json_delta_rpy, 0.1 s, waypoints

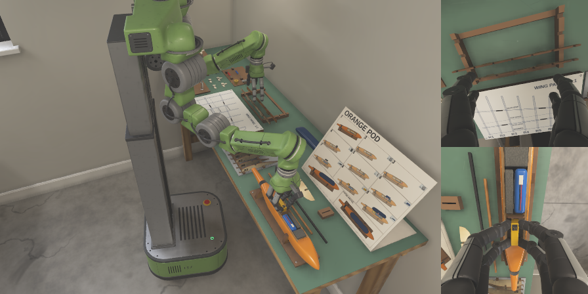R 361 -505 88, 0 0 -100, -96 -27 -1, 8, tips 18 -11 146, 18 13 146, -18 11 146, -18 -13 146. L 418 189 103, 0 0 -100, 0 -100 0, 126, tips 18 74 147, 18 -74 147, -18 -74 147, -18 74 147. Base. Camera 68 -1234 998, 9 75 -65, 99 -14 -2

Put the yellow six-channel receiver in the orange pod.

{"right": {"position": {"x": -0.1, "y": -0.1, "z": -5.6}, "rotation": {"roll": -0.1, "pitch": 0.0, "yaw": 0.0}, "grip": 0.00, "thumb": {"thumb_x": 0.1, "thumb_y": 9.1, "thumb_z": -4.3}, "index": {"index_x": 1.0, "index_y": -14.0, "index_z": -6.0}, "middle": {"middle_x": 1.0, "middle_y": -13.0, "middle_z": -6.0}, "ring": {"ring_x": 1.0, "ring_y": 14.0, "ring_z": -5.0}}, "left": {"position": {"x": 0.3, "y": 0.2, "z": -0.1}, "rotation": {"roll": 0.0, "pitch": -0.1, "yaw": 0.0}}, "base": {"forward": 0.1, "left": -0.2, "turn_left": 0.0}}
